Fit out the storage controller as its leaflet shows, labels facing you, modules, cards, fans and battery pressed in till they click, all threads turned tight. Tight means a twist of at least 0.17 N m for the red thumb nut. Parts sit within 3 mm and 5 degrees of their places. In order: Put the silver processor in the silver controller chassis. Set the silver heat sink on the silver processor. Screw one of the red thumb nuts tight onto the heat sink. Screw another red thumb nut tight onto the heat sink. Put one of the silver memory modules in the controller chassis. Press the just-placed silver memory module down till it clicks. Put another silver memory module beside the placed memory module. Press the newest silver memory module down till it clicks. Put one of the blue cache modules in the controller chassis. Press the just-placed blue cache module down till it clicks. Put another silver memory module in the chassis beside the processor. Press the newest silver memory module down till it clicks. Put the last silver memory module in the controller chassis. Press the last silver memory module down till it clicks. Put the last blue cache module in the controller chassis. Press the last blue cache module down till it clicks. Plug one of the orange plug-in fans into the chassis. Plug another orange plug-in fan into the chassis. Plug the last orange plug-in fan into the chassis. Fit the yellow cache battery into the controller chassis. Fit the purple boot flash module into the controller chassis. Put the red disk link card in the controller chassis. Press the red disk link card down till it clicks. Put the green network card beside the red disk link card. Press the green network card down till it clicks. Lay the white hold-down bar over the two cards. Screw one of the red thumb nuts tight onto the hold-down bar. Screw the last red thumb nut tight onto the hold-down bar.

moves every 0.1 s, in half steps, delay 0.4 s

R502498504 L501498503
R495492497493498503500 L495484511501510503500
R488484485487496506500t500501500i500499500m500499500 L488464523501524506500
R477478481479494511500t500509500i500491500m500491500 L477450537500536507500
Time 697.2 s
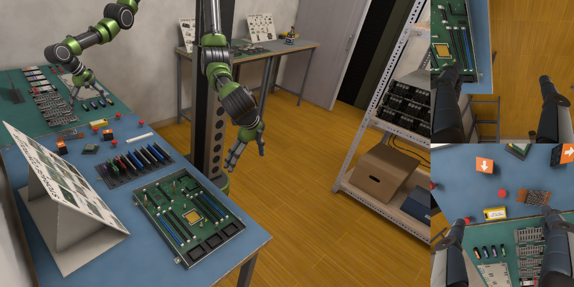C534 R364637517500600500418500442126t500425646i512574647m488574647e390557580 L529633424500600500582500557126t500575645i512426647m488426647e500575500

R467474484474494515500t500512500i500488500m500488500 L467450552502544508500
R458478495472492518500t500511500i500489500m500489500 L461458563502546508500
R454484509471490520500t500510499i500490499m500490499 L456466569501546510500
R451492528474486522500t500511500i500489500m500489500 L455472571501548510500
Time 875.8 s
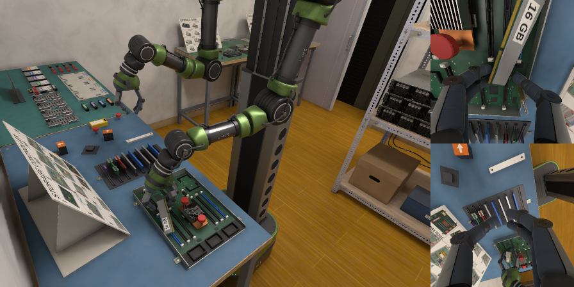C534 R422621478505600502591495541014t500484645i512515647m488515647e494596540 L460667403498600506419502441037t500528646i512474647m488474646e550594449

hold
L505496503
L506492506
L506484506
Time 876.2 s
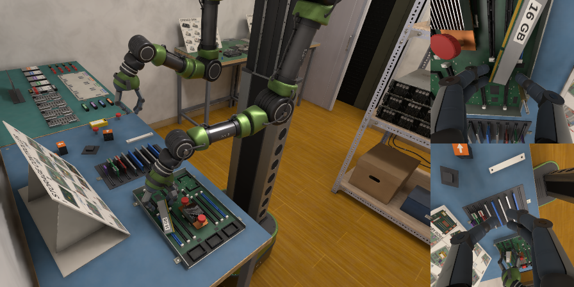C534 R422621478504600502591495541014t500484645i512515647m488515647e494596540 L460667403498600506419502441046t500532646i512469647m488469646e551595449

L506474506
L506458506
L507442504
L510430506
L515426510
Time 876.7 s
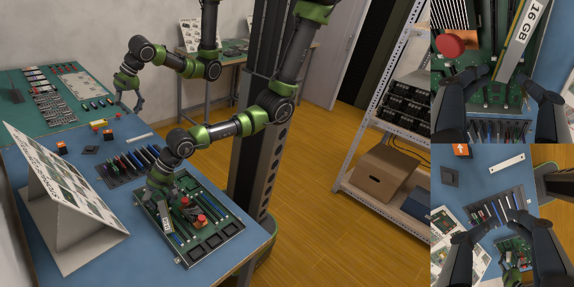C534 R422621478505600502591495541014t500484645i512515647m488515647e494596540 L461666403498600506419502441046t500532646i512469647m488469646e552595450

L519434512
L519446512
L514466509
L508482505
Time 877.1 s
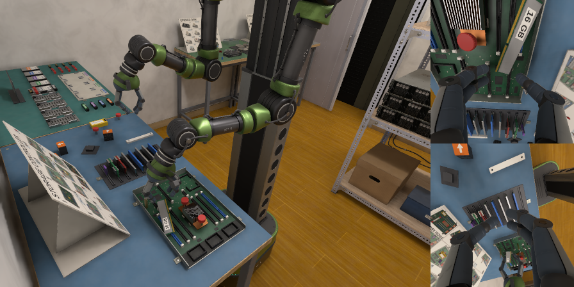C534 R422621478505600502591495541014t500484645i512515647m488515647e494596540 L462657404498600506419502441046t500532646i512469647m488469646e554595451

hold
hold
hold
hold
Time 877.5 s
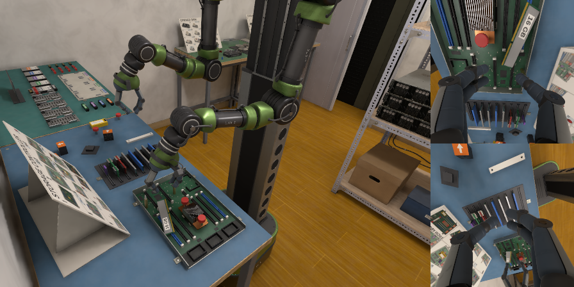C534 R422621478504600502591495541014t500484645i512515647m488515647e494596540 L464649406498600506419502441046t500532646i512469647m488469646e556596452

Lt500506502i500494502m500494502
Lt500520504i500480504m500480504
Lt500534502i500466502m500468502
Lt500535498i500465498m500467499
Lt500526496i500474496m500473496
hold
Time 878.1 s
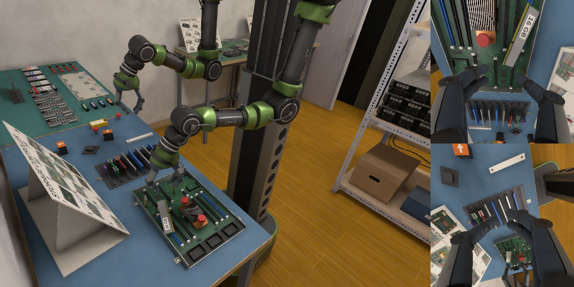C534 R422621478504600502591495541014t500484645i512515647m488515647e494596540 L464648406498600506419502441047t500533646i512468647m488468647e557596453

hold
hold
Lm500499500 B500501500
Li500499500 B502507500
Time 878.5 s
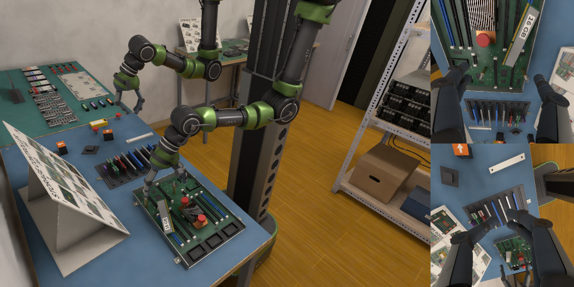C534 R422621478504600502591495541014t500484645i512515647m488515647e494596540 L464648406498600506419502441119t500569647i512432648m488434648e557596453

B505520500
B508534500
B511545500
B514553500
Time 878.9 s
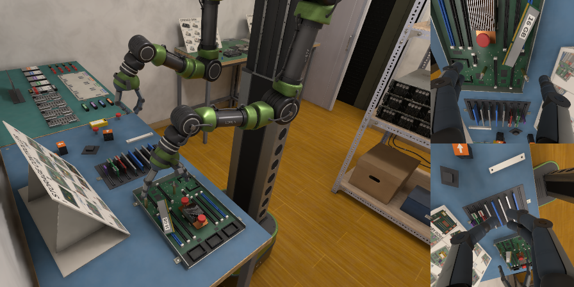C534 R422621478505600502591495541014t500484645i512515647m488515647e494596540 L464648406498600506419502441126t500575646i512427647m488426646e557596452

B515558500
B514558501
B513554501
B511546500
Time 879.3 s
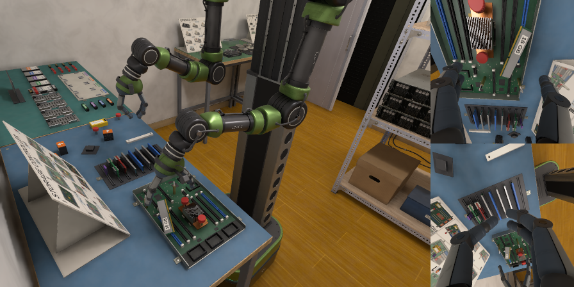C534 R429621468505600502591495541014t500484645i512515647m488515647e500596529 L471648395498600506419502441126t500575646i512426647m488426647e563596441

B509535500
B506522500
B503509500
hold
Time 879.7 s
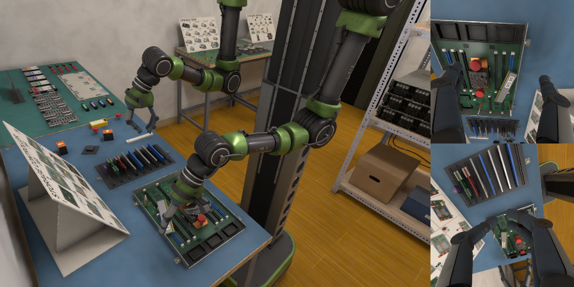C534 R443621443504600503591495541014t500484645i512515647m488515647e513596506 L485649371498600507419502441126t500575646i512426647m488426647e577596419

hold
L500498504
hold
hold
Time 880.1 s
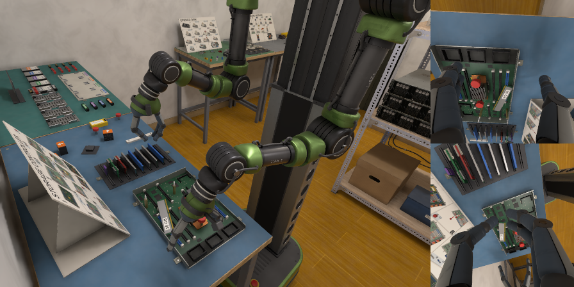C534 R448621434504600503591495541014t500484645i512515647m488515647e519596497 L491649362498600507419502441126t500575646i512426647m488426647e582596409

R505498496
hold
hold
hold
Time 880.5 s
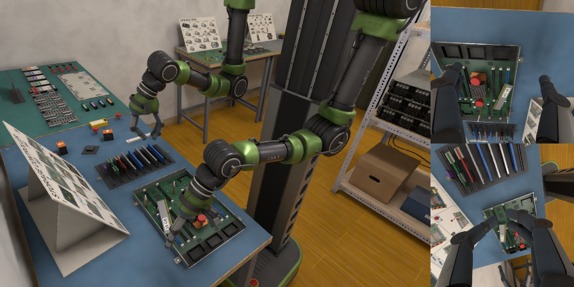C534 R447621436505600502591495541014t500484645i512515647m488515647e519596497 L489648363498600506419502441126t500575646i512426647m488426647e582596409

hold
hold
hold
L495502508501502498500t500496500i500504500m500504500
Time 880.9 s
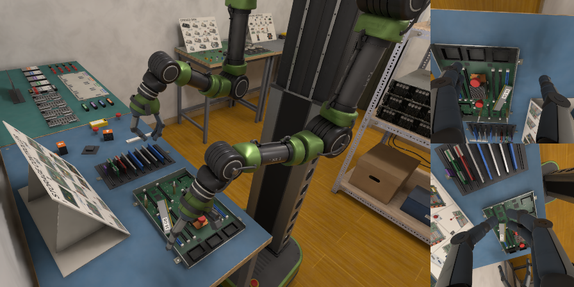C534 R448621434504600502591495541014t500484645i512515647m488515647e519596497 L490649362498600506419502441126t500575646i512426647m488426647e582596409

L489504517501504498500t500488500i500512500m500512500
L481504526502506497500m500512500
L477506533502506497500t500489500i500511500m500511500
L476506534502508497500t500489500i500510500m500511500
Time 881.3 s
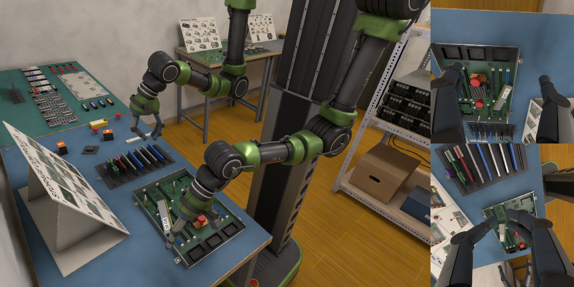C534 R448621435505600502591495541014t500484645i512515647m488515647e519596497 L490648363498600506419502441126t500575646i512426647m488426647e582596409

L475508536503508495500t500489500i500511500m500511500
L475508536503508495500t500489500i500511500m500511500
L475508536503508495500t500490500i500511500m500511500
L474508538503508495500t500489496i500511496m500511495
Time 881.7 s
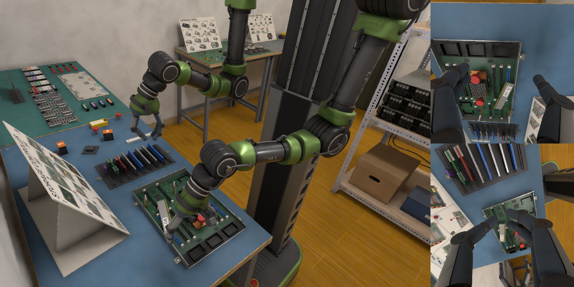C534 R448621435504600502591495541014t500484645i512515647m488515647e519596497 L487649366500600507418504443107t500563646i512438647m488438647e580595409

L472506537502508497500t500489492i500511492m500511491
L474508538503508495500t500488486i500512486m500513485
L473508535502508497500t500488487i500512487m500512488
L475508536503508495500t500489491i500511491m500510492
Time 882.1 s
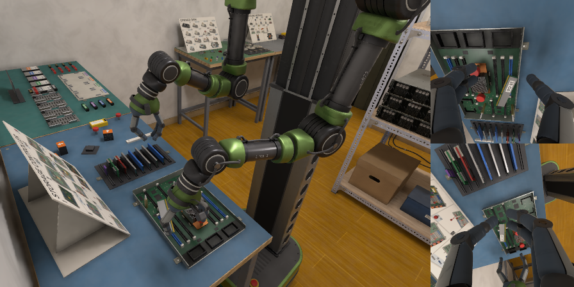C534 R448621435504600502591495541014t500484645i512515647m488515647e519596497 L483651372503600509416507447082t500550646i512450647m488451647e576595408

L475508536503508495500t500499500i500501500m500500499
L475508536503508495500t500500498i500501499m500500499
L475508536503508495500t500497498i500502499m500502499
L475508536503508495500t500493496i500505497m500505498
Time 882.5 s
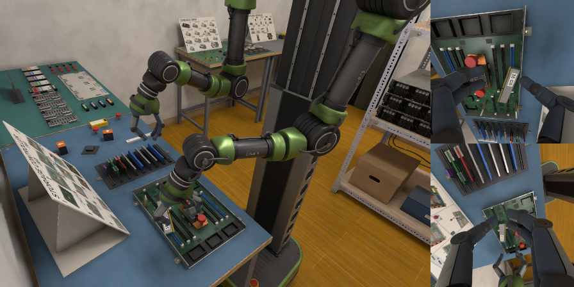C534 R448621435504600502591495541014t500484645i512515647m488515647e519596497 L478652377506599510413510451052t500535634i512466635m488467634e572594408

L474508538502508497500t500499499i500500499m500503499
L475508536504508498500t500499500i500502500
L472506537504508498500i500501500
L473508535505508496500i500501500
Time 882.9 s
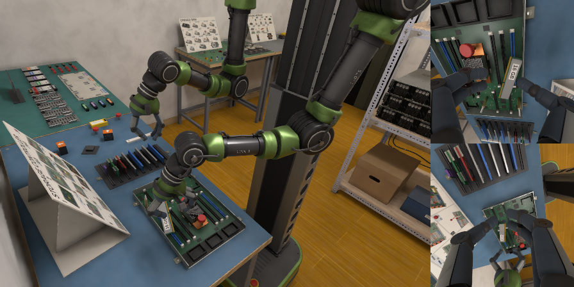C534 R448621435504600502591495541014t500484645i512515647m488515647e519596497 L474654383510599511412514455044t500532630i512470632m488470631e567593408

L475508536503508495500
L476508534503508495500
L477506533503508495500
L478506531504506498500
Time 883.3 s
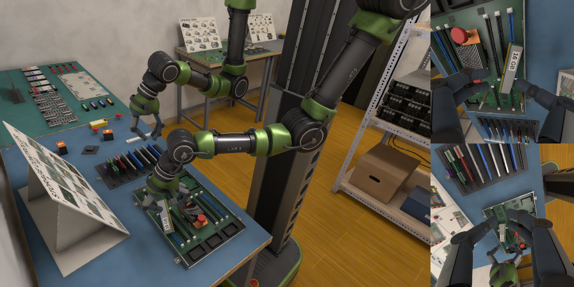C534 R448621435504600502591495541014t500484645i512515647m488515647e519596497 L469655389512598513410516459038t500528629i512473631m488473630e562591408

L480504528504506498500
L484504525
L486504522502504497500
L488504519501504498500
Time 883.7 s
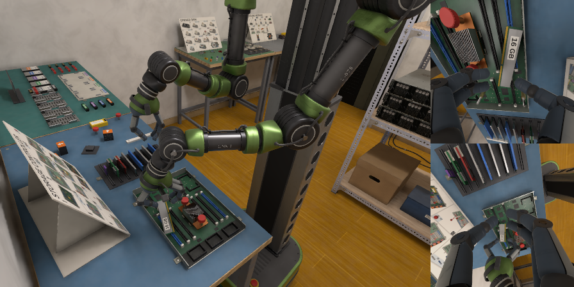C534 R447621435505600502591495541014t500484645i512515647m488515647e519596497 L465657394516598514409520464038t500528629i512473631m488473630e557589408

L490502515501504498500
L495502511
hold
hold
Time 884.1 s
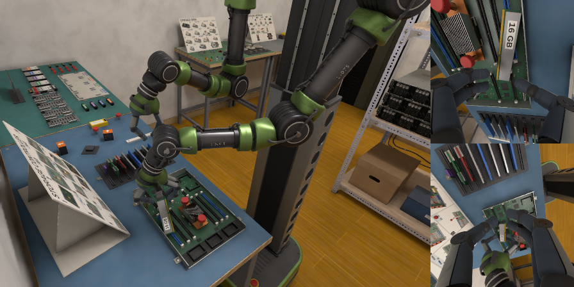C534 R447621435505600502591495541014t500484645i512515647m488515647e519596497 L462658398518597515408522467038t500528629i512473631m488473630e553587409

hold
hold
hold
hold
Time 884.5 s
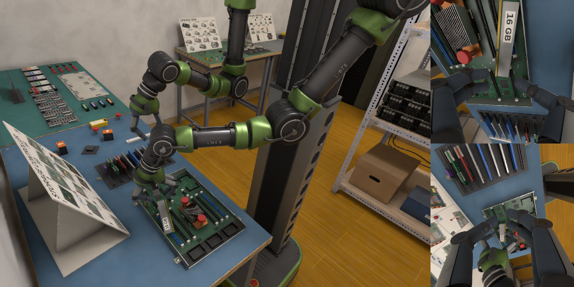C534 R447621435505600502591495541014t500484645i512515647m488515647e519596497 L460659400519597515408523468038t500528629i512473631m488473630e550586409

L503498499
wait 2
L506512502
L510526504501502503500
L513540506
L512544507
L510540506
L508532505
L507524504
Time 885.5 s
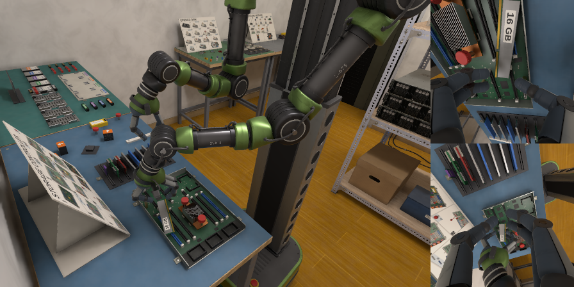C534 R447621435505600502591495541014t500484645i512515647m488515647e519596497 L460660401519597515408523469038t500528629i512473631m488473630e551586409

L505516503
L505510503
hold
hold
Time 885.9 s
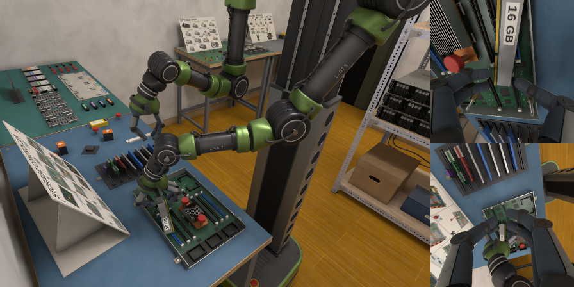C534 R448621435505600502591495541014t500484645i512515647m488515647e519596497 L462667402518597515407522469038t500528629i512473631m488473630e551587409

hold
hold
hold
Lt500496500i500504500m500504500
